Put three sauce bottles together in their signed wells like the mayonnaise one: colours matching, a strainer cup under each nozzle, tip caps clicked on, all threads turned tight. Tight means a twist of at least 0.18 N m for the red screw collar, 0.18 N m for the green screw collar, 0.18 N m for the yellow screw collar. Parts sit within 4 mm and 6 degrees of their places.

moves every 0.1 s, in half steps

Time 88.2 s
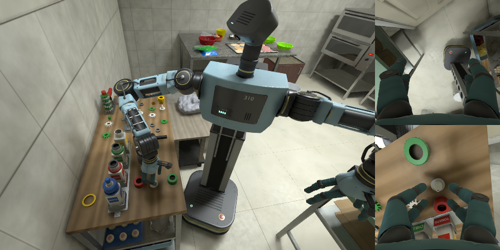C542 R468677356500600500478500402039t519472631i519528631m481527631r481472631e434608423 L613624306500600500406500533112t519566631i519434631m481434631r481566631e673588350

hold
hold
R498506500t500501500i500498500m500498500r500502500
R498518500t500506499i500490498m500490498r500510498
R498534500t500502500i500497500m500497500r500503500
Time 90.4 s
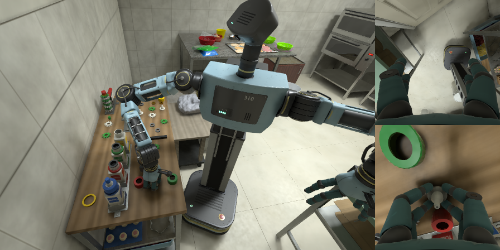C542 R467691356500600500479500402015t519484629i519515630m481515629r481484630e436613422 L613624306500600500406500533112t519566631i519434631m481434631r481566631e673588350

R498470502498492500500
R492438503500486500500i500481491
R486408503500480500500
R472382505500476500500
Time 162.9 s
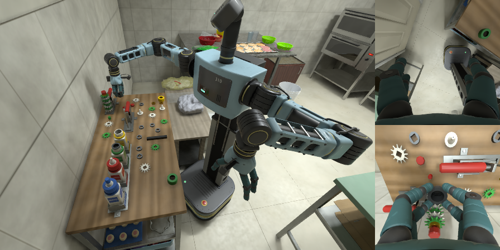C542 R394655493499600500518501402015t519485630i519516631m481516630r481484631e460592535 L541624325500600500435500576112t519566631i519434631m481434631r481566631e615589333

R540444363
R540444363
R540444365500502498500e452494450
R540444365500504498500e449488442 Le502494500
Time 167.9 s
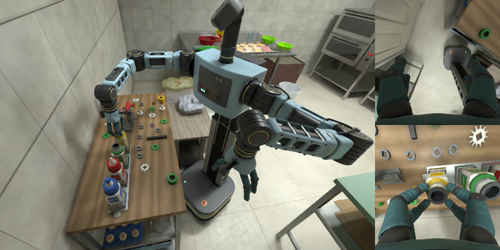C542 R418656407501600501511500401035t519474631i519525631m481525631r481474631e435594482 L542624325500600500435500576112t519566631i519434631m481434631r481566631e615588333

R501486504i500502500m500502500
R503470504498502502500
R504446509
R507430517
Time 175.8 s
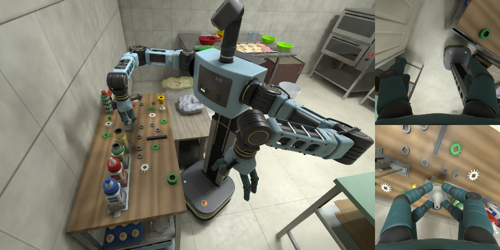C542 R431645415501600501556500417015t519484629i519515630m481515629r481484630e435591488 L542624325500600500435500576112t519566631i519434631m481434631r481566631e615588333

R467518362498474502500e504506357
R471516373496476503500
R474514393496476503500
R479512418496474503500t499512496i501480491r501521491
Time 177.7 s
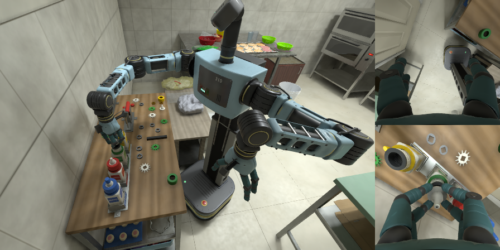C542 R423649383500600500578500437015t519484630i519515630m481515629r481484630e439593458 L542624324500600500435500576112t519566631i519434631m481434631r481566631e615588333

Ri501480491m501481491r501521490
Ri501480491m501481491r501521490
Ri501480491m501481491r501521490
Ri501480491m501481491r501521490
R502498502i501480491m501481492r501521490
R502500500i501480491m501481492r501521490
R502502500502500500500i501480491m501481491r501521490
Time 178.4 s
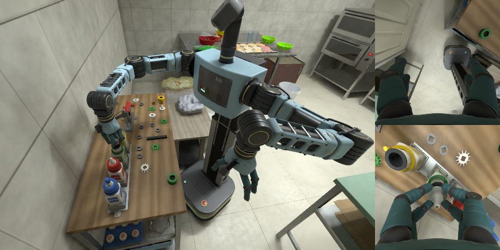C542 R423649383500600500578500437015t519484630i519515630m481515630r481484630e439593458 L542624325500600500435500576112t519566631i519434631m481434631r481566631e615588333

R500508502i501480491m501481491r501521490
R500514502i501480491m501481491r501521490
R501522504i501480491m501481491r501521490
R501524504i501480491m501481491r501521490
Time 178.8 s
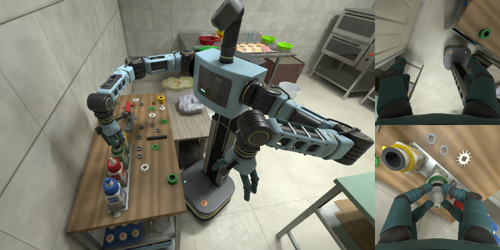C542 R423651383500600501578500437015t519484630i519515630m481515630r481484630e439593457 L542624324500600500435500576112t519566631i519434631m481434631r481566631e615588333

R501522504i501480491m501481491r501521490
R501516504i501480491m501481491r501522490
Ri502480491m502481491r502522490
Ri502480491m502481491r502521490
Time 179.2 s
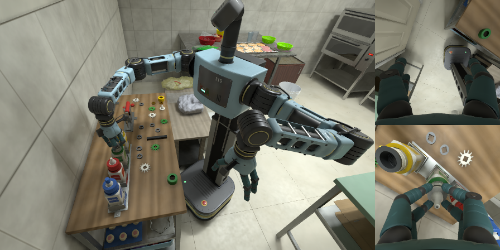C542 R423654383500600501578500437015t519484630i519515630m481515630r481484630e439595457 L542624325500600500435500576112t519566631i519434631m481434631r481566631e615588333

R500502502i502480491m502481491r502521490
Ri502480491m502481491r502521490
Ri502480491m502481491r502521490
Ri502480491m502481491r502521490
Ri502480491m502481491r502521490
Rt499509497i501485494m501485494r501516493
Rt500503499i500495498m500495498r500506498
R501500504498498500500t500499500i500501500m500501500r500499500
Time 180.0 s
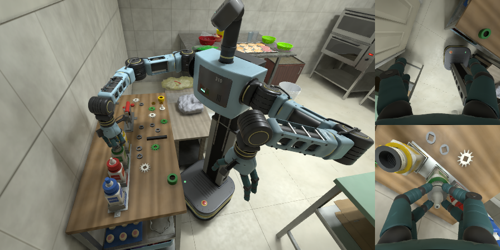C542 R423654383500600501578500437016t519484630i519516630m481515630r481484630e439595457 L542624325500600500435500576112t519566631i519434631m481434631r481566631e615588333

Rt500497500i500503500m500503500r500497500
Rt500495500i500504500m500505500r500495500
Rt500487500i500513500m500514500r500487500
Rt499486501i500515501m500515501r500485501
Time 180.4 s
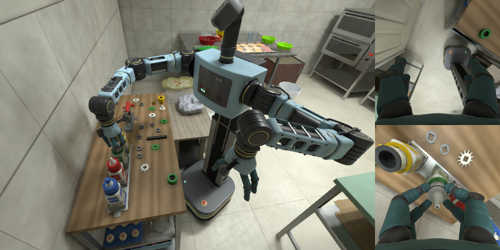C542 R423654383500600500578500437024t519479630i519520630m481519630r481480630e439595458 L542624325500600500435500576112t519566631i519434631m481434631r481566631e615588333

Rt499492501i500510501m500510501r500490501
R503496504m500504501r500496501
R503484504500496500500
R500468502500492500500r500501500
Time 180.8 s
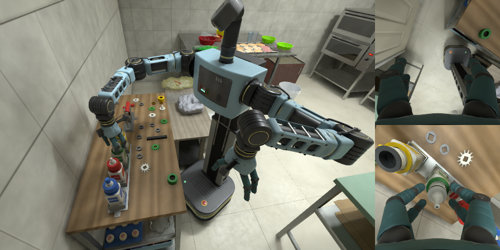C542 R423654383500600500578500438046t518469631i519531631m481531631r481469631e439595458 L542624325500600500435500576112t519566631i519434631m481434631r481566631e615588333

R502436502500484500500
R506408501500478500500i500499500e501456496 Le498500498
R516394499500472500500
R530396495500470500500
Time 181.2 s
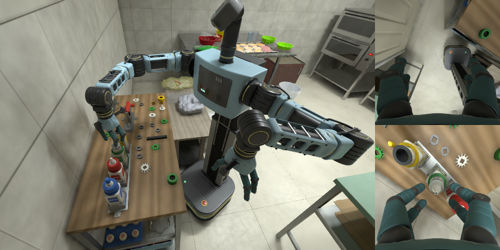C542 R423644382500600500583500445045t518469631i519531631m481531631r481469631e439589458 L542624324500600500435500576112t519566631i519434631m481434631r481566631e615588333

R547416489500470500500
R566444482500470500500
R589480476500470500500
R606512470500470500500
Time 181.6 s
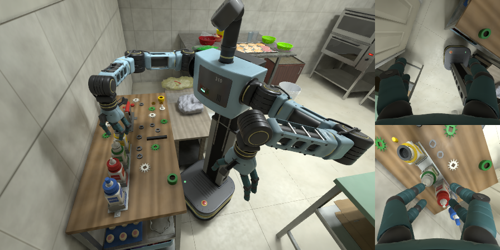C542 R433631379500600500592500461045t518469631i519531631m481531631r481469631e440585456 L542624325500600500435500576112t519566631i519434631m481434631r481566631e615588333

R620542468500470500500e514514467
R624560465500470498500e518524456
R622576466500470498500e522530453
R620584468500470498500e526536451
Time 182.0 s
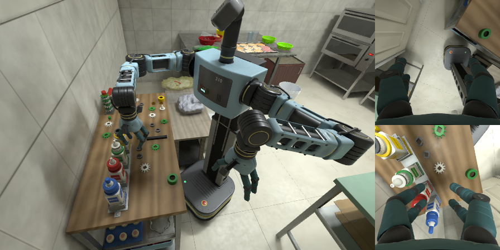C542 R452639373500600500597501477045t518469631i519531631m481531631r481469631e443588450 L542624324500600500435500576112t519566631i519434631m481434631r481566631e615588333

R618590468500470498500e531538448
R616592469500470498500
R614594469500470498500
R612594469498470500500
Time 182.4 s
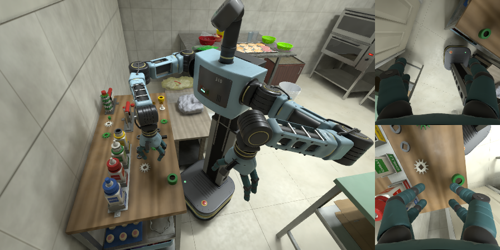C542 R470654368500600501600500494045t518469631i519531631m481531631r481469631e448594441 L542624324500600500435500576112t519566631i519434631m481434631r481566631e615589333

R605598473498470500500
R593600477498470500500
R572594483498470498500
R551584489498472498500
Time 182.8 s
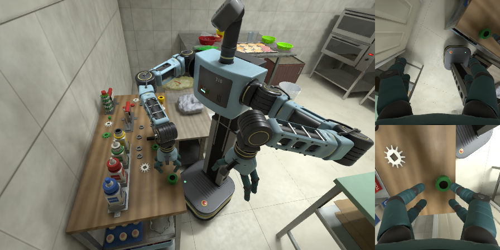C542 R486670363500600501599500510045t518469631i519531631m481531631r481469631e456603433 L542624324500600500435500576112t519566631i519434631m481434631r481566631e615589333

R528564495498476498500
R512546500498480500500
R504526501
hold
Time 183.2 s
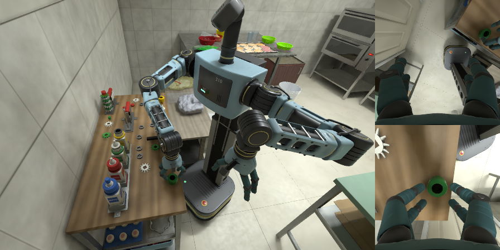C542 R489679362500600500598500522045t518469631i519531631m481531631r481469631e460607431 L542624324500600500435500576112t519566631i519434631m481434631r481566631e615589333

hold
hold
hold
R499508504
R499516504
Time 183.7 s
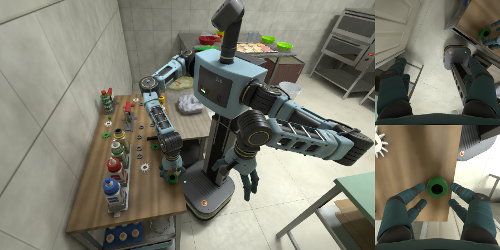C542 R489680362500600500597500523045t518469631i519531631m481531631r481469631e460608431 L542624324500600500435500576112t519566631i519434631m481434631r481566631e615589333

R499530504e509510496
R498538502e511512496
R498538502
R500532502
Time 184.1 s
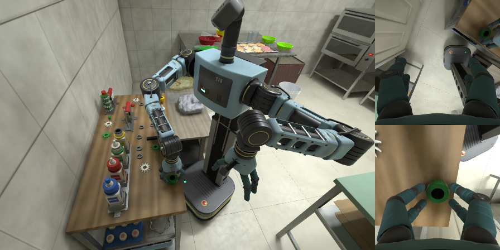C542 R489685362500600500597500523045t518469631i519531631m481531631r481469631e461610431 L542624324500600500435500576112t519566631i519434631m481434631r481566631e615588333

R500520502
hold
hold
R501500504
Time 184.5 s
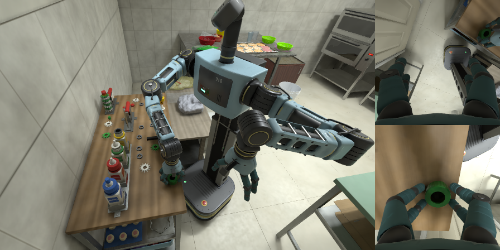C542 R489688362500600500597500523045t518469631i519531631m481531631r481469631e462611430 L542624324500600500435500576112t519566631i519434631m481434631r481566631e615588333

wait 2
R500498502500498500500t500506500i500494500m500494500r500506500
Rt500502500i500497500m500497500r500502500
Rt500507499i500489498m500489498r500511498
Rt500505500i500495500m500495500r500505500
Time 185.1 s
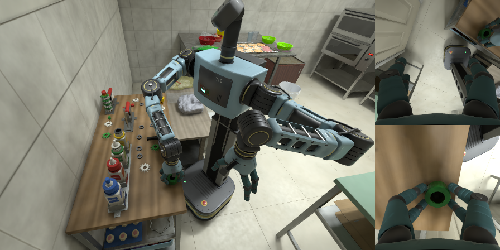C542 R489688362500600500597500524037t518473631i519526631m481527631r481473631e462611430 L542624324500600500435500576112t519566631i519434631m481434631r481566631e615588333

R499488504500498500500i500495500m500495500r500505500
R497474505500496500500t500503499i500494499m500494499r500506499
R489446506500490500500t500509497i500484495m500484495r500516495
R477422510500486500500t500515495i500475491m500475491r500524491
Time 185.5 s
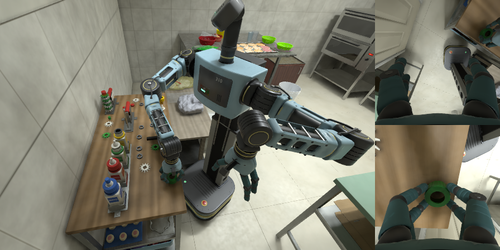C542 R488685362500600500597500526032t518476631i519524631m481524631r481475631e461609431 L542624324500600500435500576112t519566631i519434631m481434631r481566631e615588333

R456404516500482500500t500515495i500476491m500476491r500524491
R437396524500482500500r500524491
R420394529500482500500i500477491e447444544
R410396531500482500500e450446548
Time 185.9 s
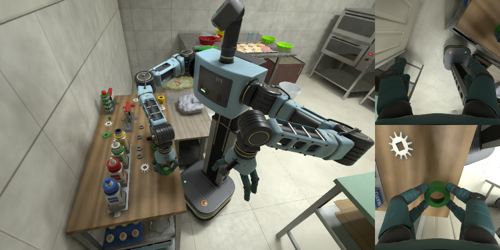C542 R482671364500600500594500534030t519477630i519523631m481523631r481476631e453602436 L542624324500600500435500576112t519566631i519434631m481434631r481566631e615588333

R404400532500480500500e454444549
R401404534502480500500
R397410535502480500500
R393416536502482500500
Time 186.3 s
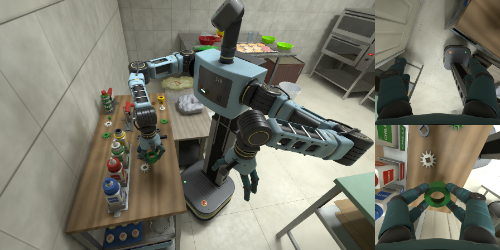C542 R464654370500600500589500545030t519477630i519523631m481523631r481476631e446593444 L542624324500600500435500576112t519566631i519434631m481434631r481566631e615589333

R389424538500482500500
R385430539500482500500
R381438540500482500500
R379446540500482500500
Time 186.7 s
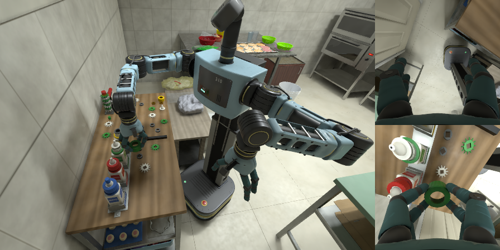C542 R449643375501600500585500553030t519477630i519523631m481523631r481476631e441589452 L542624324500600500435500576112t519566631i519434631m481434631r481566631e615589333

R383456540500482502500e489476526
R393464536500480502500
R412480532500480502500
R432494527500482502500
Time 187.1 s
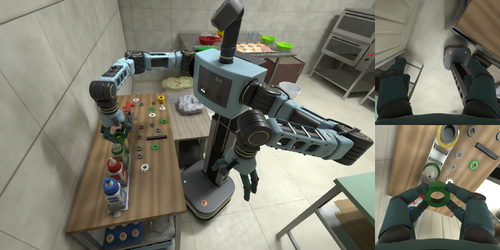C542 R430637380501600500579499561030t519477630i519523631m481523631r481476631e440586457 L542624325500600500435500576112t519566631i519434631m481434631r481566631e615589333

R455508518500484502500
R475514511500488502500
R489512506
hold
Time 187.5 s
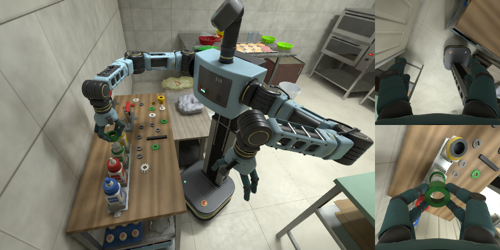C542 R423638383500600500573500568030t519477630i519523631m481523631r481476631e439587457 L542624325500600500435500576112t519566631i519434631m481434631r481566631e615589333

R501504504
hold
hold
hold
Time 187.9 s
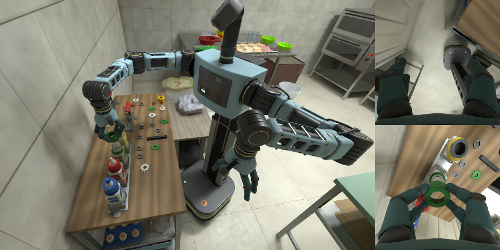C542 R423638383500600500573500568030t519477630i519523631m481523631r481476631e439587458 L542624325500600500435500576112t519566631i519434631m481434631r481566631e615589333

R501508504
R501518504
R501534504
R501544504
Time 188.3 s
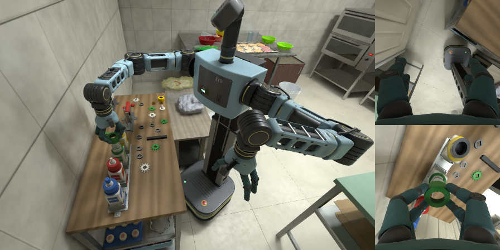C542 R423642383500600501573500568030t519477630i519523631m481523631r481476631e439588458 L542624325500600500435500576112t519566631i519434631m481434631r481566631e615589333

R501544504498498498500
R501538504
R501530504
R500524502
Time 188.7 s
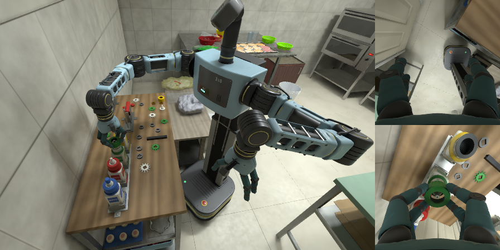C542 R423648383501600500572500569030t519477630i519523631m481523631r481476631e439591458 L542624325500600500435500576112t519566631i519434631m481434631r481566631e615589333

R501520504
R500518502
R500516502
R500514502
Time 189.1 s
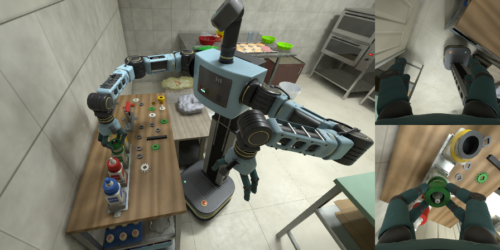C542 R422651383500600500572500569030t519477630i519523631m481523631r481476631e439593458 L542624325500600500435500576112t519566631i519434631m481434631r481566631e615589333

R501512504
R501510504
hold
hold
hold
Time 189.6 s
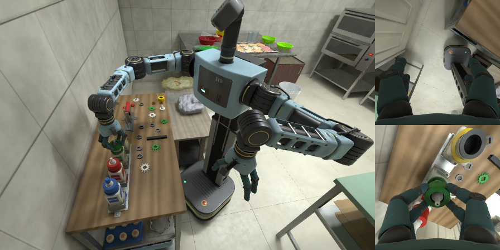C542 R422653383500600500572500569030t519477630i519523631m481523631r481476631e439594458 L542624325500600500435500576112t519566631i519434631m481434631r481566631e615589333

R501502504500524500500
R501502504500550500500e501498494
R501502504500588500500
R501502504500618500500
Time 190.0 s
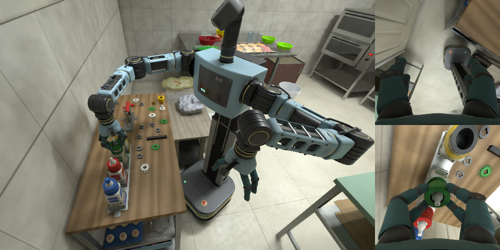C542 R422653383500600500586500552030t519477630i519523631m481523631r481476631e439594458 L542624324500600500435500576112t519566631i519434631m481434631r481566631e615588333

R501504504500638500500e500500498
R501504504500648500500 Le495508497
R500502502502650500500
R500502502502652498500
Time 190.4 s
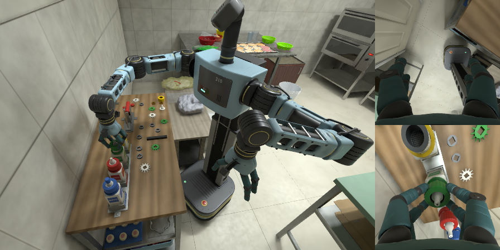C542 R423653383500600500597500478030t519477630i519523631m481523631r481476631e439593458 L542624325500600500435500576112t519566631i519434631m481434631r481566631e615589333

R500502502500652498500
R501502504500652498500t500513497i501477491m501477491r501524491
R501502504500652500500
R501502504500652500500e500500500
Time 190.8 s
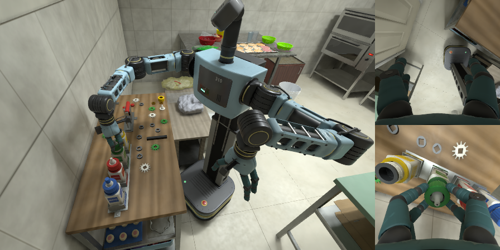C542 R423653383500600500549500413030t519477631i519523631m481523631r481476631e439594458 L542624325500600500435500576112t519566631i519434631m481434631r481566631e615588333

R501502504500650500500 Le498498498
R501502504500650498500
R501502504500652498500
R501504504500652498500
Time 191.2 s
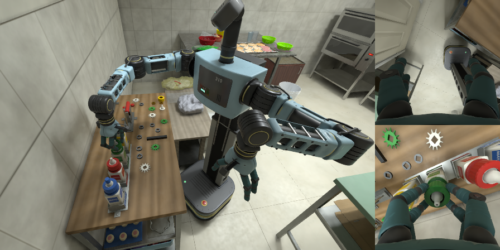C542 R423653383500600500469500405030t519477631i519523631m481523631r481476631e439593458 L542624324500600500435500576112t519566631i519434631m481434631r481566631e615588333

R501504504500652500500t499513496i501477491m501477491r501524491
R501504504500650500500i501477491m501477491r501524491
R501502504500650500500i501477491m501477491r501524491e501504494
R501502504500650498500i501477491m501477491r501524491
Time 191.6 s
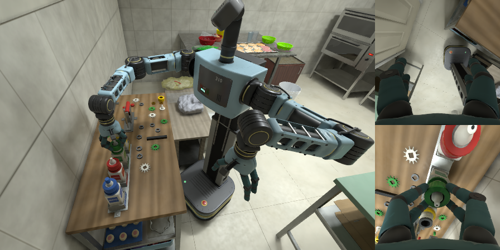C542 R423653383500600500409500458030t519477631i519523631m481523631r481476631e439594458 L542624325500600500435500576112t519566631i519434631m481434631r481566631e615588333

R501502504500652498500i501477491m501477491r501524491e500498498
R501504504500652498500i501477491m501477491r501524491 Le496504499
R501502504500652500500i501477491m501477491r501524491
R501502504502650500500i501477491m501477491r501524491
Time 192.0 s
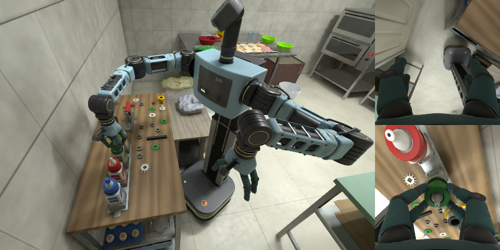C542 R422653383500600500408500539030t519477631i519523631m481523631r481476631e439593458 L542624325500600500435500576112t519566631i519434631m481434631r481566631e615588333

R501504504500650500500i501477491m501477491r501524491
R501502504500646500500i501477491m501477491r501524491
R501502504500628500500i501477491m501477491r501524491
R501502504500602498500i501477491m501477491r501524491
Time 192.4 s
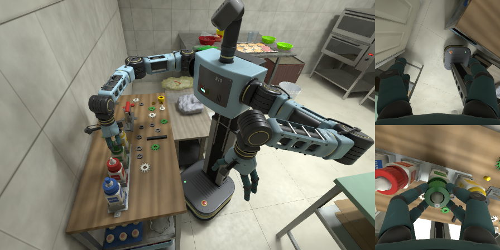C542 R422653383500600500456500590030t519477631i519523631m481523631r481476631e439594458 L542624325500600500435500576112t519566631i519434631m481434631r481566631e615588333

R500502502500566498500i501477491m501477491r501524491
Ri501477491m501477491r501524491
Ri501477491m501477491r501524491
Ri501477491m501477491r501524491
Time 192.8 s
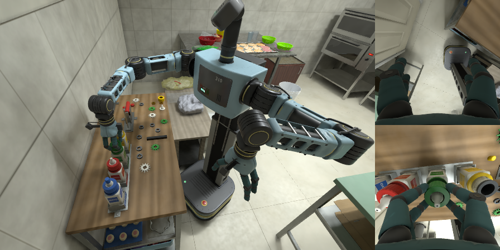C542 R422653383500600500491500600030t519477631i519523631m481523631r481476631e439594458 L542624325500600500435500576112t519566631i519434631m481434631r481566631e615588333

Ri501477491m501477491r501524491
Ri501477491m501477491r501524491
Rt500507498i501488496m501488496r501513496
R503502504500498500500t500499500i500499500m500499500r500499500
Rt500498500i500502500m500502500r500498500
Rt500496500i500504500m500504500r500496500
R500502502500486500500
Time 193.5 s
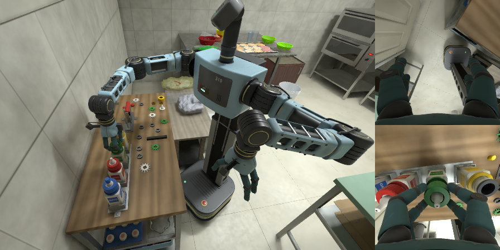C542 R423654383500600500491500600037t519473631i519526631m481526631r481473631e439594458 L542624325500600500435500576112t519566631i519434631m481434631r481566631e615588333

R500500502500466500500
R500498502500436500500e502492498
R501498504498402500500i500502500m500501500 Le496500499
R501498504498378500500t500499500m500501500
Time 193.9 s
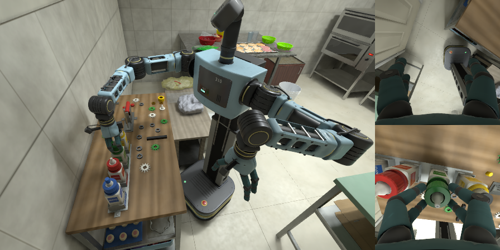C542 R423654383500600500456500590040t519472631i519528631m481528631r481471631e439594458 L542624325500600500435500576112t519566631i519434631m481434631r481566631e615589333

R501498504498364500500
R501498504500358500500m500501500
R500498502500356500500
R500500502500356500500
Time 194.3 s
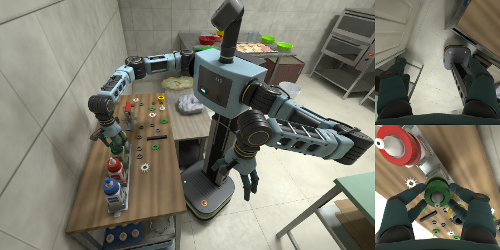C542 R422654383500600500406500533041t519471631i519529631m481528631r481471631e439594458 L542624325500600500435500576112t519566631i519434631m481434631r481566631e615588333

R500500502498356500500e501502496
R501500504498354500500
R501498504498354500500
R501498504498354500500
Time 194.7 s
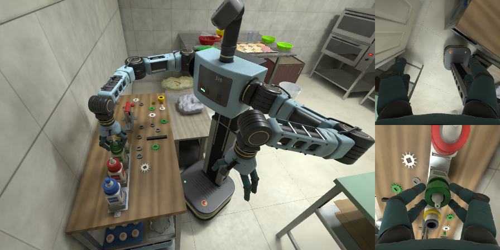C542 R422654383500600500407500464041t519471631i519529631m481528631r481471631e439594458 L542624325500600500435500576112t519566631i519434631m481434631r481566631e616588333

R500498502498356500500e501498494
R500500502500356500500
R500500502500356500500
R501498504498356500500
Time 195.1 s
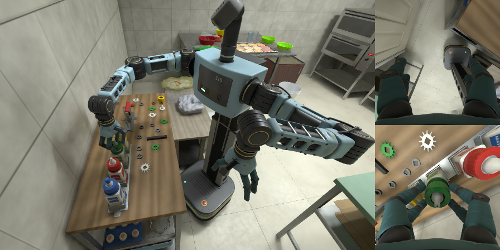C542 R422654383500600500469500405041t519471631i519529631m481529631r481471631e439594458 L542624324500600500435500576112t519566631i519434631m481434631r481566631e616587333

R501498504498356500500e500498498
R501498504498356500500
R501498504500354502500
R500498502500354502500
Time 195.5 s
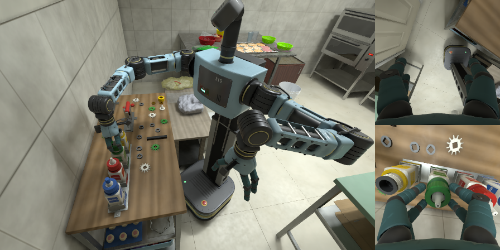C542 R422654383500600500547500412041t519471631i519529631m481529631r481471631e439594458 L542624325500600500435500576112t519566631i519434631m481434631r481566631e615588333

R502498502500354502500e502496498
R500500502500356500500 Le498498498
R501498504498356500500
R501498504500356500500
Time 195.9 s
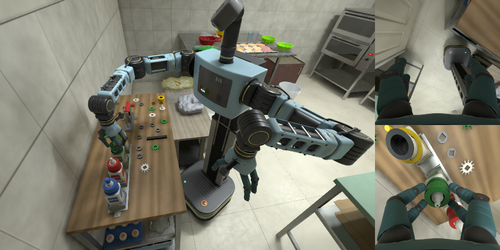C542 R422653383500600500596500472041t519471631i519529631m481529631r481471631e439593458 L542624324500600500435500576112t519566631i519434631m481434631r481566631e615588333

R501500504498356500500
R501500504500356500500
R500500502500354500500
R500498502500366500500
